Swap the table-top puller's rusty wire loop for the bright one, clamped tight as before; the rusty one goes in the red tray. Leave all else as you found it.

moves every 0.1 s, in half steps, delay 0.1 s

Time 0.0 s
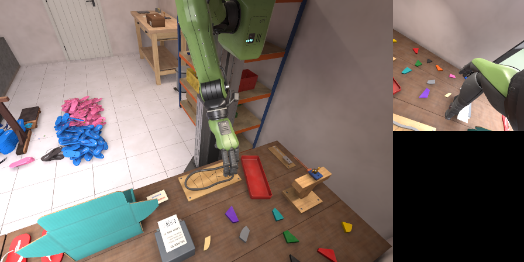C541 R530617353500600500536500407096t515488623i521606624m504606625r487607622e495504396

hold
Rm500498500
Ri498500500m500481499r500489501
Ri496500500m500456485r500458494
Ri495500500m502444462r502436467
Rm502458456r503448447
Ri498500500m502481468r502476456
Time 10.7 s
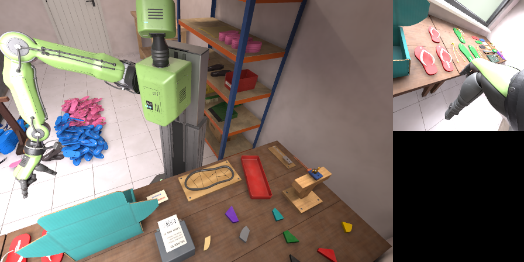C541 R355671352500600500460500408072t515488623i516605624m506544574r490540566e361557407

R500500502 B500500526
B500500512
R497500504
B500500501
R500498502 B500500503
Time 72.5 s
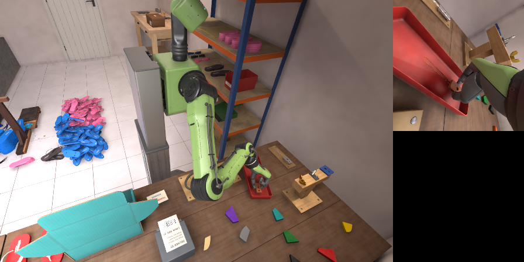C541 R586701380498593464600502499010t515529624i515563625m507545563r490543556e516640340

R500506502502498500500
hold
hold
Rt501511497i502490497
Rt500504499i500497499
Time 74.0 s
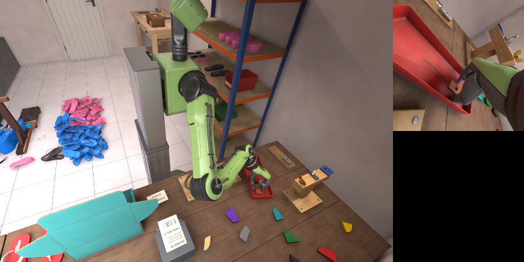C541 R586702380498594465600502500020t515523624i515573625m506543572r490540564e516640340

R500464502486496502500t500506499i500495500m500500501r500500501
R500448504480492502500t501512497i501489498m500500497r500500497
R502442508480488502500t500499500i500499500m500500501r500500501
R510446514484488500500t500494501i500502501r500500501
R524456520490490498500m500500502
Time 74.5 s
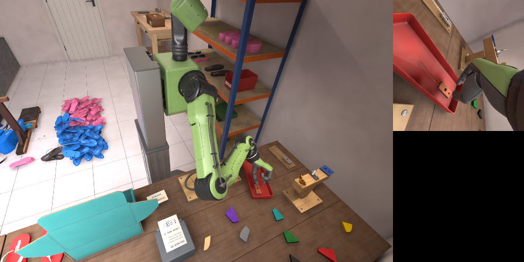C541 R587689382501588452600503508014t515527624i516569625m506543574r490540565e521640341

R543476535500492496500m500500501
R559494547510494494500
R573504557514496494500
R581508561514494496500
R583510565514490496500
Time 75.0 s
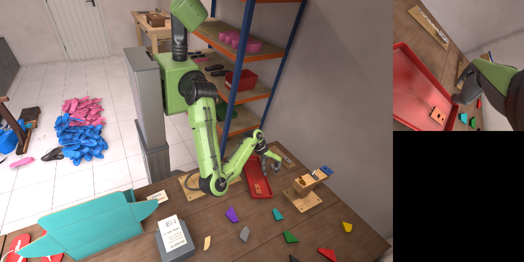C541 R603687395507591458599499513019t515523624i516571626m506543574r490540566e526658358

R581510565512488498500
R581512565508488500500
R581512565506486500500
R579510563504484502500
R571510559500482504500
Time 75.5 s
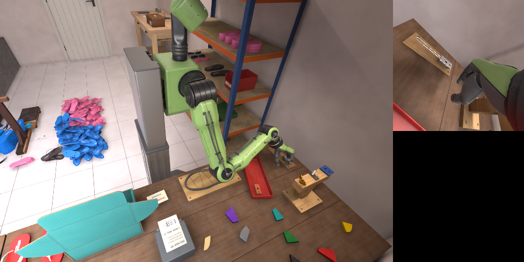C541 R625690412510594466597498525019t515523624i516571626m506543574r490540566e539668383

R551508543498484504500
R530504526496488504500
R514502510
R504500502
hold
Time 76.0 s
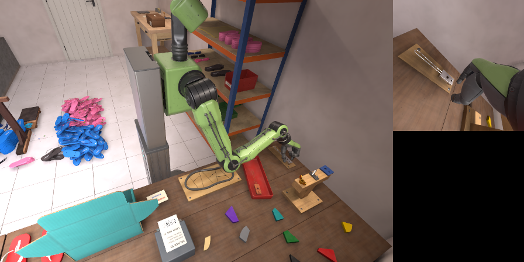C541 R633692419511593465594502534019t515523624i516571626m506543574r490540566e545668393

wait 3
Rt500499500i500501500
Rt500492501i499510501
Rt500481502i499523501
Rt500471500i500527499
Rt500476499i500524497
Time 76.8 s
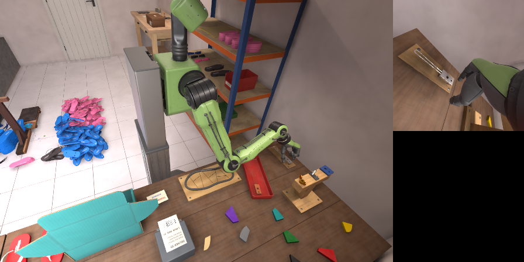C541 R633692419511593465594502534047t515505626i515592627m506543575r490540566e545668393

Rt500483497i501514497
Rt500492498
hold
hold
R506502504500498500500t500510501i500492501
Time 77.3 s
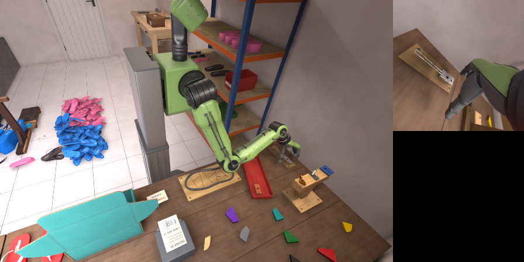C541 R633692419511593465594502534071t515488623i516605624m506543575r490540566e545668393

R512504508500496500500t500511501i500488501
R514506510t500513501i500488501
R516506508500498500500t500510496i500493499
R516506508500498500500t500511490i500491490
R514506508500498500500t501513483i500490485
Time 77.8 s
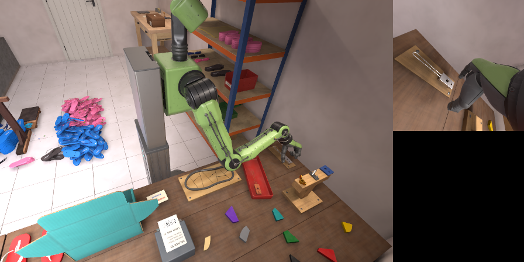C541 R637693421511593465593502536043t515507621i515588624m506543575r490540566e547667396

R512506506500498500500i500490483
R510506506500498500500t501511491i501491490
R508510506500498500500t500503497i501494496
R506512504500498500500t500504498
R504512502500498500500t499500499
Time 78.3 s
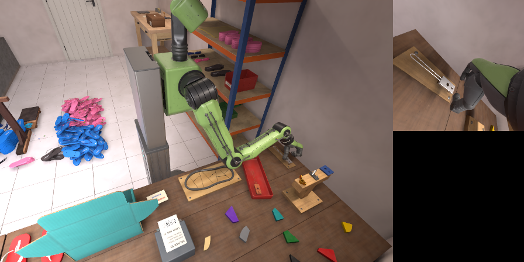C541 R640696422512593466593502538024t517519607i517574608m506543575r490540566e549667398

R504512502t500504499i501497499m500500498r500500499
R502512502500498500500t500500501i500499500m500501500r500499500
R500512500t500502500i500496499m500500499r500500499
R498514500i499499500m500500501r500500501
R500516500i500497499
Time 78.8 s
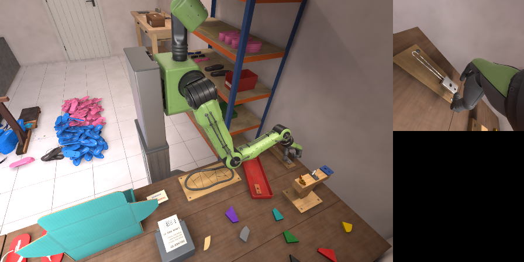C541 R640699423512593466592502539020t516522606i517571607m506543574r490540565e548668398

R500518500500498500500i500501501
R500518500
R498518500
R500516500500498498500
R500510500
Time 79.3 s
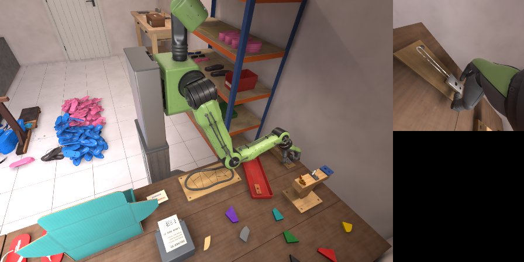C541 R640704422513593466591502540020t516522606i517572608m506543574r490540566e547668398

R500504500500500500500
hold
hold
Rt501504501i500496500
Rt501504500i500495500
Rt501504500i501495500
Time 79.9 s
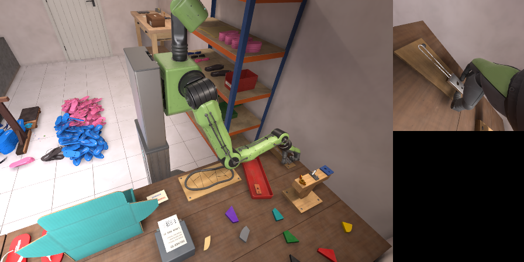C541 R640704422513593466591502540016t517525607i517569608m506543574r490540566e547668398

Rt501503500i501495500
Ri501495500
Rt500502500i500495500
Rt500499499i500499499
Rt500502498i501497498m500500498r500500498
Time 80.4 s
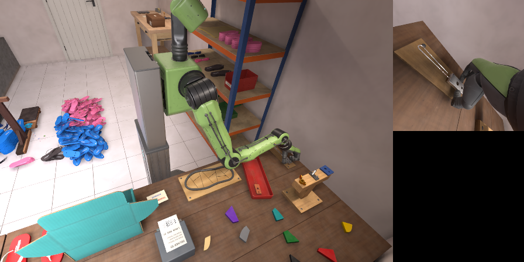C541 R640704422513593466591502540011t517527607i518563608m506543574r490540566e547668398

Rt500505497i501494496m500500497r500500497
Rt500507498m500500497
Rt500507498i501492497m500500497r500500497
Rm500500497r500500497
R500498502m500500497
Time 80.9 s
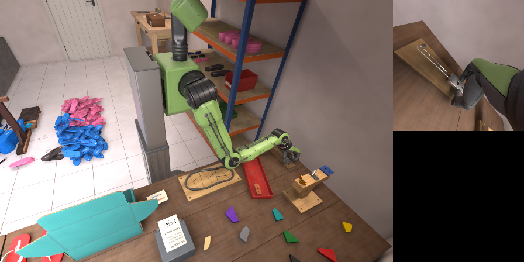C541 R640704422513593466591502540009t517529606i518563607m506543570r490540562e547668398

R500486502m500500497r500500497
R500470500500502500500
R500454500500504500500i502491496m500500497r500501497
R500444500500506500500
R500436502500506500500m500500497r500501498
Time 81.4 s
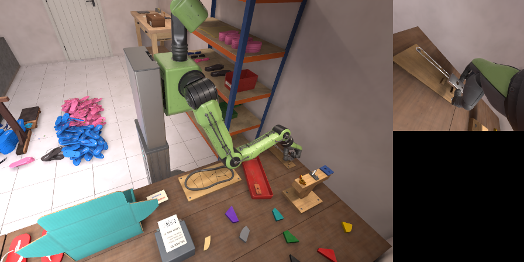C541 R640695423512593466592502538009t517530606i518563608m507544566r490541558e549667398

R498432506500504500500
R494424516
R492418528500496500500m500501499r500501499
R489412536500492500500
R489408540500490500500
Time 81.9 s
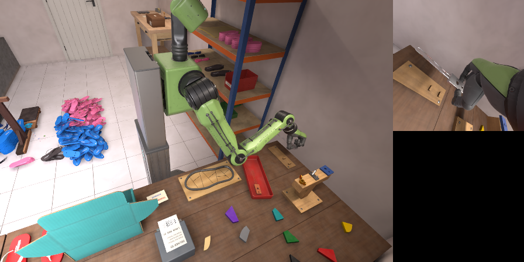C541 R639675428513593466592501539009t517530606i518563608m507544563r490542556e556664402

R489408540500488502500
R489412540500488502500
R489426534500488500500
R492442526500490500500
R496468514
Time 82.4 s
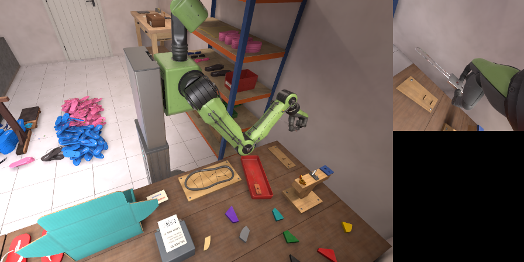C541 R636653437516593467588502548009t517530606i518563608m507544563r490543556e564658413

R500488506
R500498502
hold
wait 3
R500502500
hold
